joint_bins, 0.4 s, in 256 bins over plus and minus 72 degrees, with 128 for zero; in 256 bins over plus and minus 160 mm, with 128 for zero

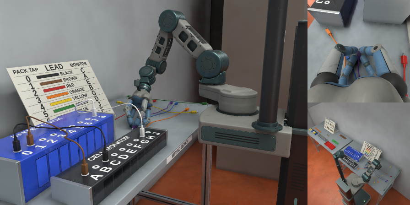R joints 39 -34 40 126 -52 22 45, 443 124 24, -17 75 -64, 78 -30 -55, 17, tips 0 -17 158, 17 0 157, 0 20 155, -19 0 156. Torso joints 594. Base. Camera -119 1043 360, 45 -87 -23, -89 -46 -1

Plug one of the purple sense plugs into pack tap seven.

128 128 128 128 128 128 128 21 128 132 128 123 128 128 128 128 128 128 128 128 128 128 128 128
